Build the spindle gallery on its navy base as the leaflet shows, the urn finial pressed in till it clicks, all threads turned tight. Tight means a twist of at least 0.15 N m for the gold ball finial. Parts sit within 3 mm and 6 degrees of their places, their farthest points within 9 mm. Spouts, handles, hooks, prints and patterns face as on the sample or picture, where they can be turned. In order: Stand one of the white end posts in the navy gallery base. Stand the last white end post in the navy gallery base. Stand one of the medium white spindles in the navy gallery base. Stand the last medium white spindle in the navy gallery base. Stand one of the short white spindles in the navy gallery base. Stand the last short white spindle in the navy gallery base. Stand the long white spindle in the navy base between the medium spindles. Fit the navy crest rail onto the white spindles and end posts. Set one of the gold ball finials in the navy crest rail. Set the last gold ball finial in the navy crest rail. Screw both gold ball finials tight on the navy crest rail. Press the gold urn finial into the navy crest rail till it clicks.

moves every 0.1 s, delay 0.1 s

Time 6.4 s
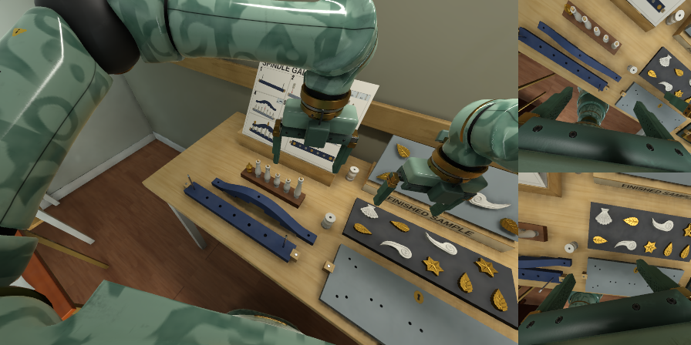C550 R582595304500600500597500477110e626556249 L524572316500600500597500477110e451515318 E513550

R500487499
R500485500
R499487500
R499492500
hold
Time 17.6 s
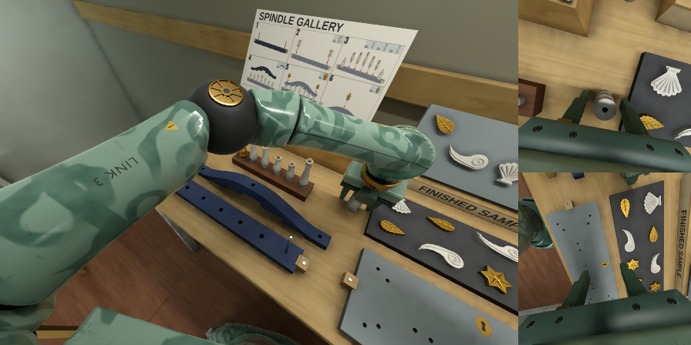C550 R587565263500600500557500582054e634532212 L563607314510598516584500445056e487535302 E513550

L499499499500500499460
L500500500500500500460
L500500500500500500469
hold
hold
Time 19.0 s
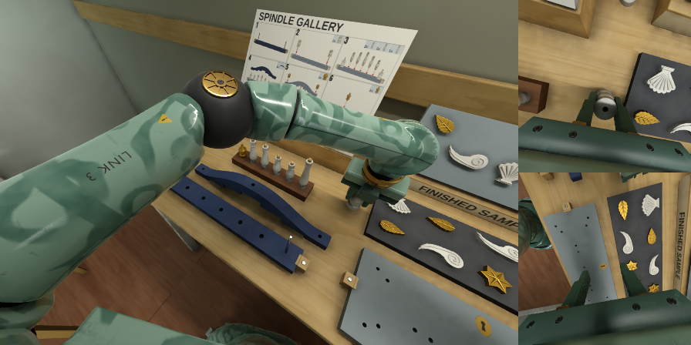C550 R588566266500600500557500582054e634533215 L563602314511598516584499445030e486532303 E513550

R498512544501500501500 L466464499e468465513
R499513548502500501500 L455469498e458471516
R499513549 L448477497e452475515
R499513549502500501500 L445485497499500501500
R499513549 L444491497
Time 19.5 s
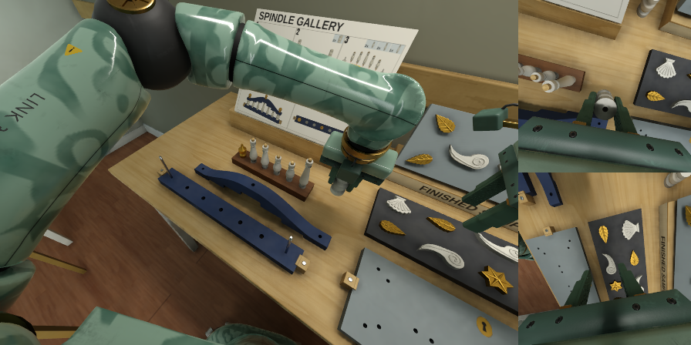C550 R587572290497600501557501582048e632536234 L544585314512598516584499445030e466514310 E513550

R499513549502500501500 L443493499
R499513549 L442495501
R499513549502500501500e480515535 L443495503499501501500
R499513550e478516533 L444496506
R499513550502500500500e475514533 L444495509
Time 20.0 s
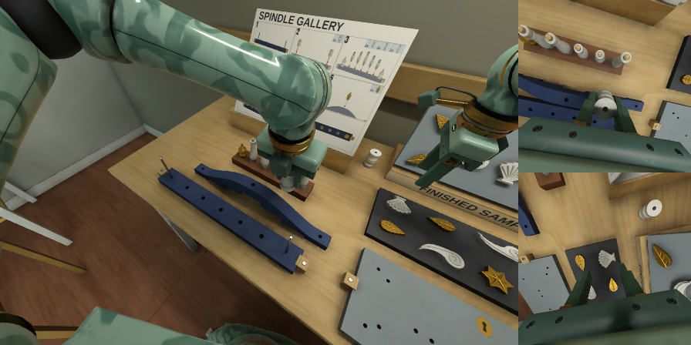C550 R587580316495600502557501582048e623542253 L513581314512598516583499444030e437509313 E513550

R499513549503500500500 L444495511
R499512549503500501500 L445496512
R499511546 L446496514
R499510541 L447495517
R500507531502500500500 L447495518
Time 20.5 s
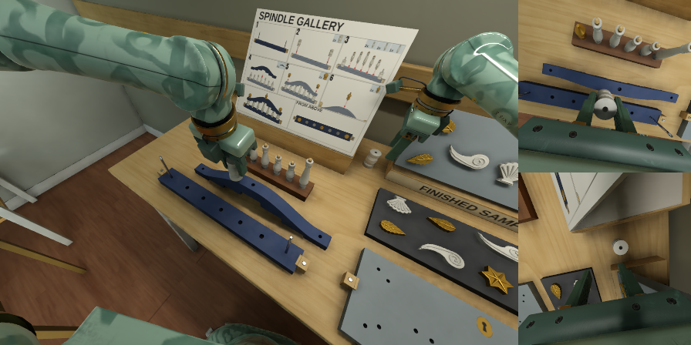C550 R587587342493600503556501583048e608547272 L484578321511598516583499444030e406512307 E513550

R500504520 L447496519
R500501510 L448496520500501501500
L448495522
L451495522
L455496520
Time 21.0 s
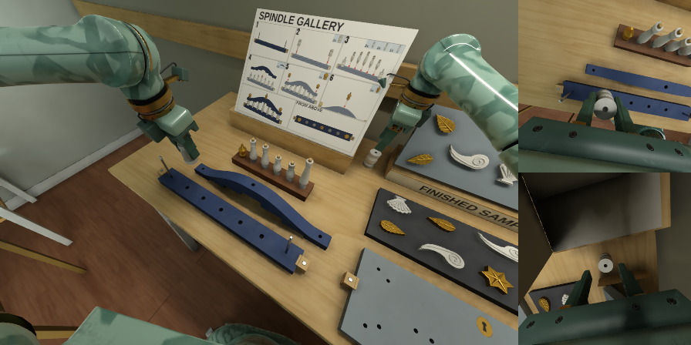C550 R587590352493600505556500583048e599547279 L456576332511598515582499443030e384520293 E513550

L465497516
L476498510
L488499505
hold
hold
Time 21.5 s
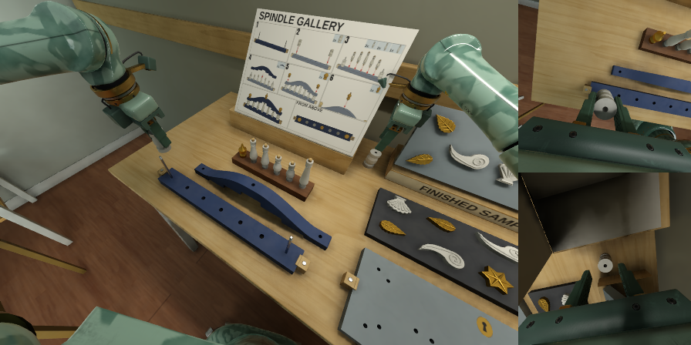C550 R587590352493600505556500583048e599547278 L440574340511598515582500443030e377524287 E513550

hold
hold
hold
R500499500
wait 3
R500506499
R500514499
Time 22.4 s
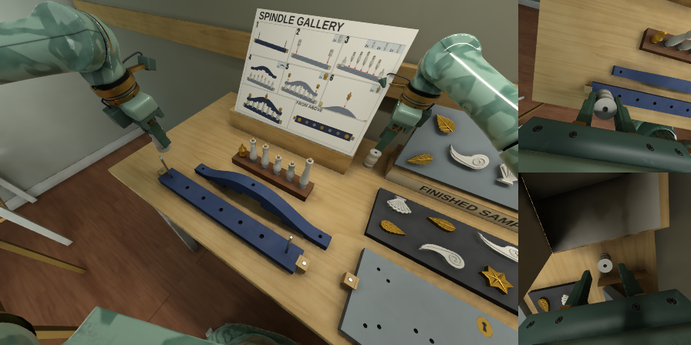C550 R587590352493600505556500583048e599547278 L440574340510598515582500443030e377524287 E513550

R500520500
R500522500
R500519499
R500514499
R500507500
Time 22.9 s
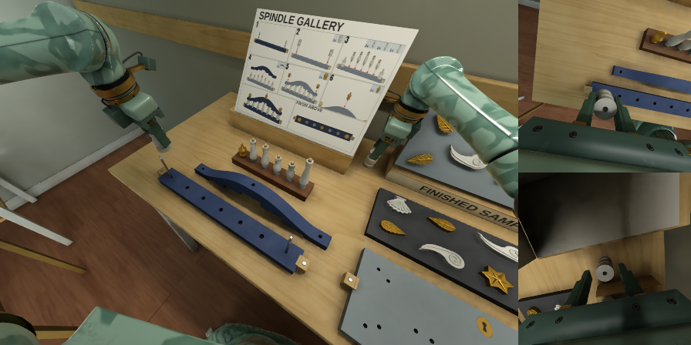C550 R587600352493600505556500583048e598552278 L440574340510598515582500443030e377524287 E513550

hold
hold
R499499499500500500460
R500499499500500500460
R500499499500500500464
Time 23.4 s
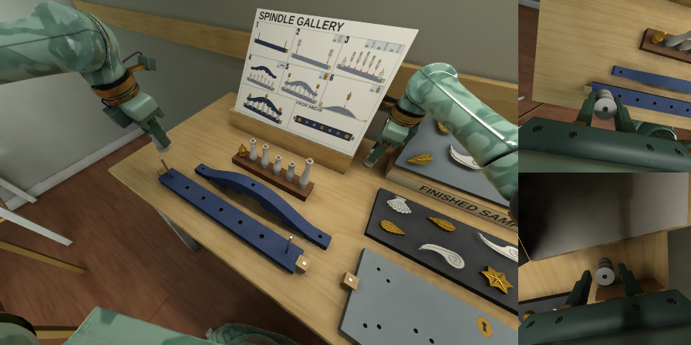C550 R587602352493600505556500583036e598553278 L440574340510598515582500443030e377524287 E513550

hold
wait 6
R500498500
R500490500
R500481499
R499475494
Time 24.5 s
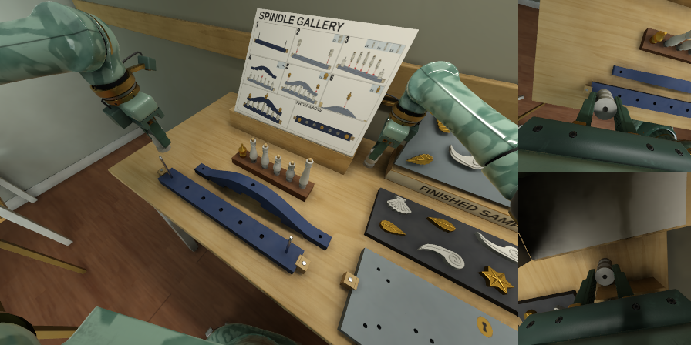C550 R587600352493600505557500582030e598553278 L440574340510598515582500443030e377524287 E513550

R496474487500501500500
R492475473500502501500
R489478460500503501500
R487483450499504501500
R485487446498505501500
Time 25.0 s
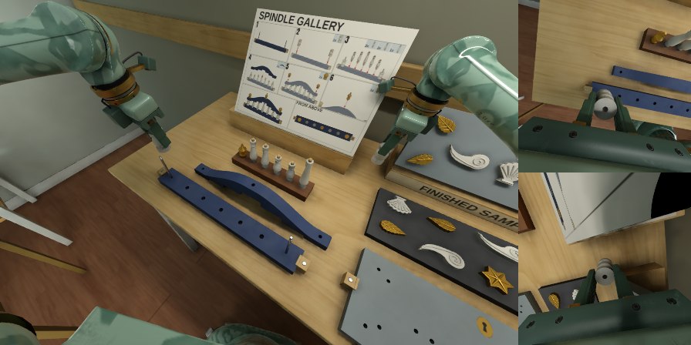C550 R584587342493600507559499581030e608549271 L440574340511598515582500443030e377524287 E513550

R483490446498505501500
R481491447498505500500 L498500499
R476491449499505500500 L494501494
R470491452499505501500 L490504490
R463490458499505501500 L491507491
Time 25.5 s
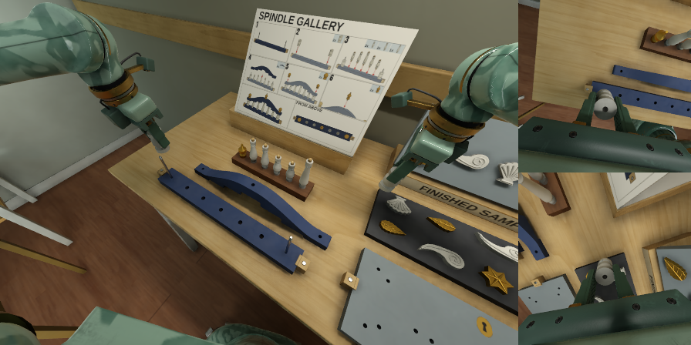C550 R574581314494600507566499575030e622543256 L439575339510598515582500443030e376525285 E513550

R458490463499505501500 L496510495
R454490469499505501500 L499513499
R452490474499505500500 L500516500
R449490478499505500500e474483531 L500525499
R447491481500505501500e468484533 L499537499
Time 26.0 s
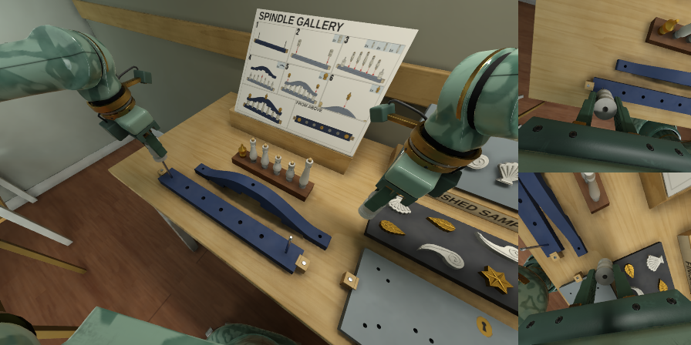C550 R551576296495600507573499568030e618534261 L436580337510598515583500443030e373528283 E513550

R445491485500505501500e462481534 L500541499
R445491488500505501500e456479533 L500538499
R447491490500505501500e454478528 L499529499
R451492492500505501500e455481523 L500521499
R462494495e464488516 L500516499
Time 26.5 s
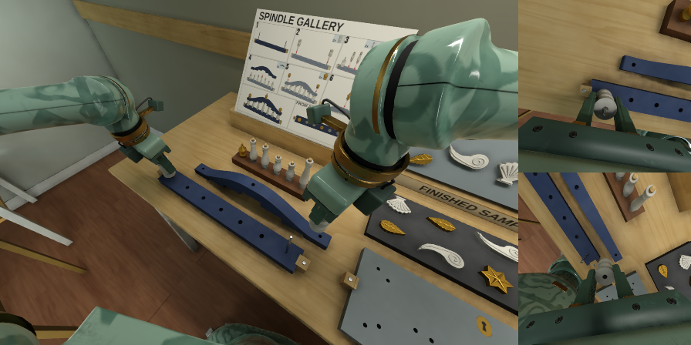C550 R523571288495600507579499561030e597524279 L436597337510598515582500443030e374532284 E513550

R474496497500502501500e476494510 L500515499
R487497498
R495499499 L500506499
hold
hold
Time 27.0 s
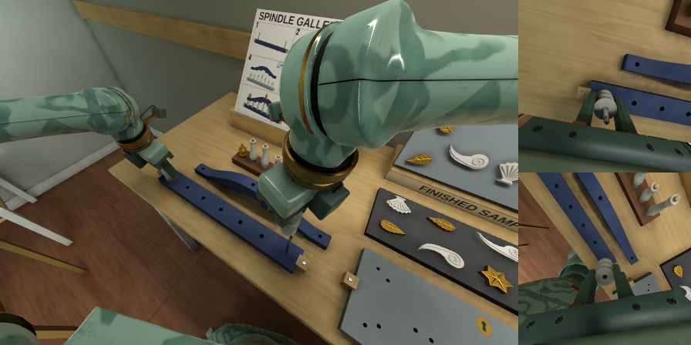C550 R511569286495600507581500558030e586520284 L436600337510598516582501443030e374533285 E513550

hold
hold
hold
R499500501
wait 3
L500504499
L499501499499500500526
hold
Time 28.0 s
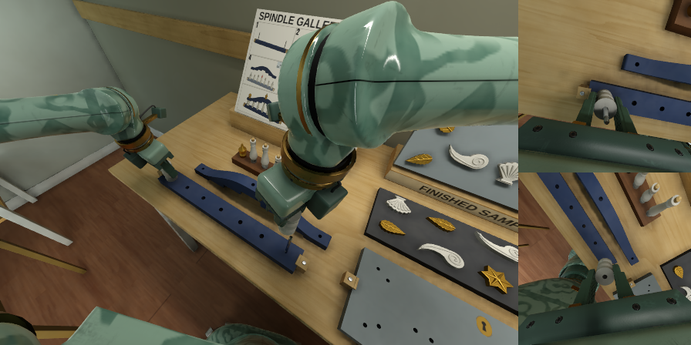C550 R511570286495600507581500558030e586520284 L436600337510598516582501443030e374533285 E513550

R500499500 L500500500
hold
hold
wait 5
L500498499
L500491499
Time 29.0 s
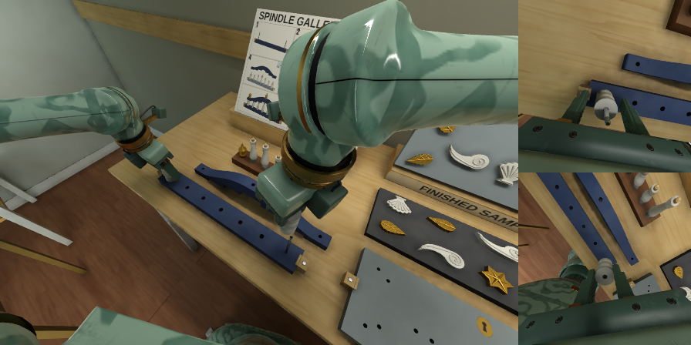C550 R511570286495600507581500558030e586520284 L436601337510598515582500443056e374533285 E513550

L500483500
L500475500
L502469500500498500486
L507462501499493501500e505482506
R501500498 L514458502498489501500
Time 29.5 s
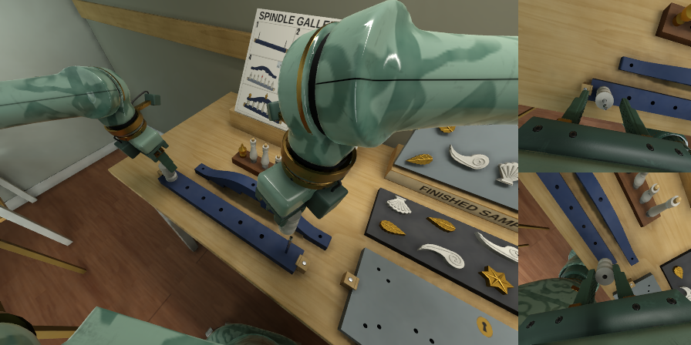C550 R511570286495600507581500558030e586520284 L437590337510598515583500444045e374531284 E513550

R503502493 L523461504497487502500
R505505488 L532469505496485502500
R504509490 L541479506497484502500
R502511495 L546488507497484501500
R501514499 L548497508497484501500
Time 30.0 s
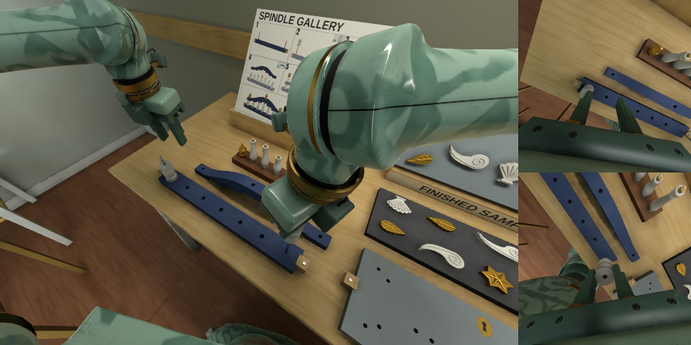C550 R512572283495600508581500558030e587521283 L451572339504599512594500467042e386517295 E513550

R500517500 L549504507497483500500
R500531500 L550508507497483500500
R501546500e500540506 L549511509496484500500
R500500502500500500500 L498500501500501500500
hold
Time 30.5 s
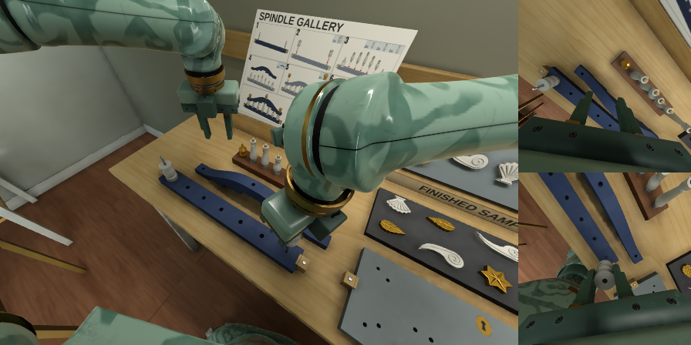C550 R512577283494600507581500558029e587524284 L478574343500600506600501498042e413509309 E513550

L485496497
hold
hold
hold
R499499499
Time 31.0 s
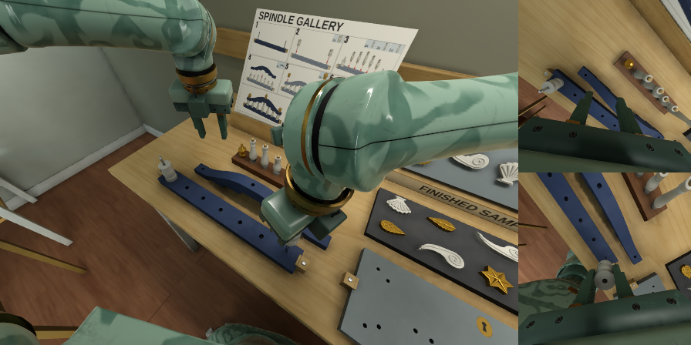C550 R512577283495600508582500558029e587523284 L472572342500600508600501491042e406510306 E513550

R500497499
R501497500
R503498501
hold
R502501500
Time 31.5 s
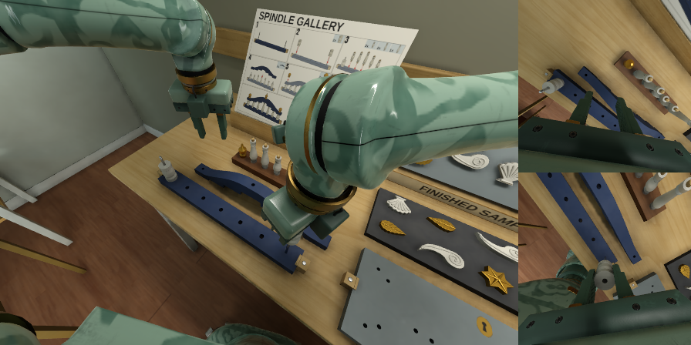C550 R513576283495600508582500558029e588523283 L472572342500600508600500491042e407510306 E513550

R501502499
R501504499
R500505500
R500506500
R500500500
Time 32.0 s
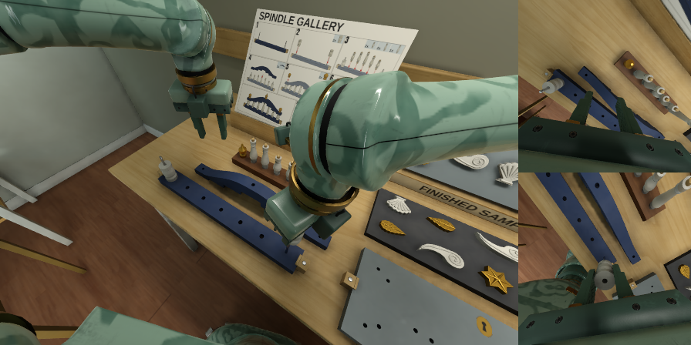C550 R513577284495600508582500558029e588524284 L472572342500600508600500491042e407510307 E513550

hold
hold
hold
hold
hold
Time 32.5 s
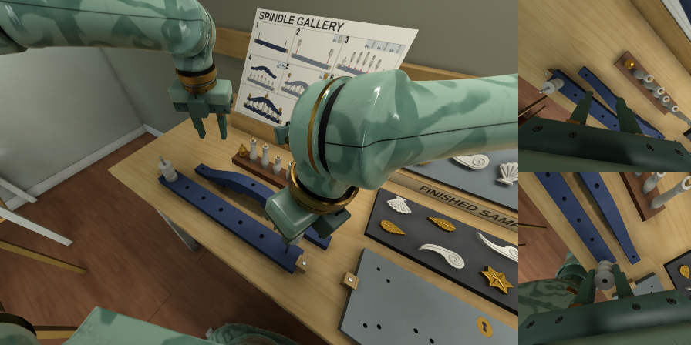C550 R513577284495600508582499558029e588523283 L472572342500600508600500491042e407510306 E513550

R499498499
R499497499
R498498498
R498499498
hold
hold
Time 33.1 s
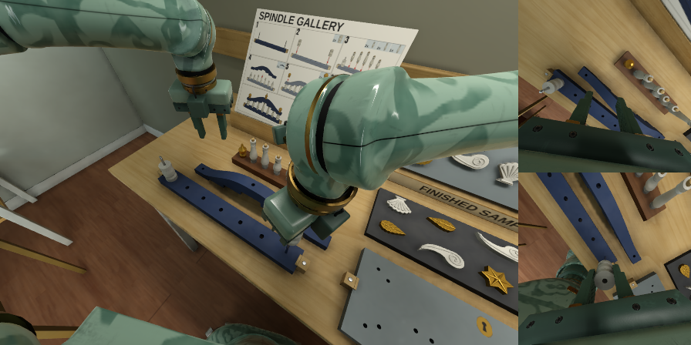C550 R512576283495600508582499558029e587522283 L472572342500600508600500491042e406510306 E513550

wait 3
R500500498
hold
R500499499
hold
hold
R500500500
R500500501
R500501501
